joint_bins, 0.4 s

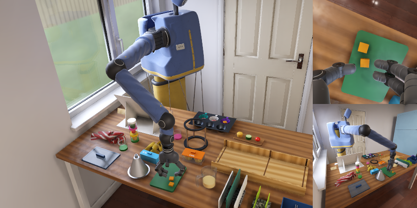R joints 93 55 -123 77 -60 8 -114, 794 -611 44, 0 1 -100, -69 -73 -1, 39, tips 0 -31 159, 15 30 160, -15 29 160. Torso joints 846. Base. Camera 1796 -1179 1132, -78 41 -47, 51 85 -10

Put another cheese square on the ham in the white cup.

126 127 128 127 129 128 128 65 128 128 128 128 128 128 128 128 128 128 128 128 128
